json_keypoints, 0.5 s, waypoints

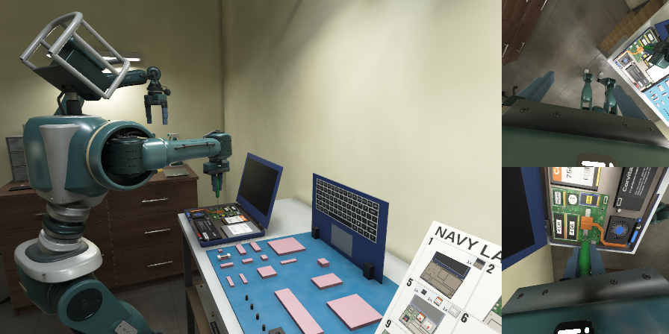R 565 -29 116, 0 1 -100, -99 17 0, 17. L 471 250 406, 0 0 -100, 0 -100 0, 110. Base. Camera -335 -930 490, 77 60 -21, 62 -79 -1
{"right": {"points": [565.3, -30.3, 235.9, 583.4, -32.6, 115.8, 547.3, -26.3, 115.9]}, "left": {"points": [471.3, 249.6, 526.4, 471.4, 184.6, 406.5, 471.3, 314.6, 406.4]}, "base": [0.0, 0.0, 0.000]}

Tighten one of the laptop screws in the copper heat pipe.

{"right": {"points": [564.7, -30.1, 240.2, 574.3, -24.7, 120.3, 556.2, -34.3, 120.1]}, "left": {"points": [471.7, 249.6, 526.2, 471.8, 184.6, 406.3, 471.6, 314.6, 406.2]}, "base": [-0.1, -0.1, 0.000]}
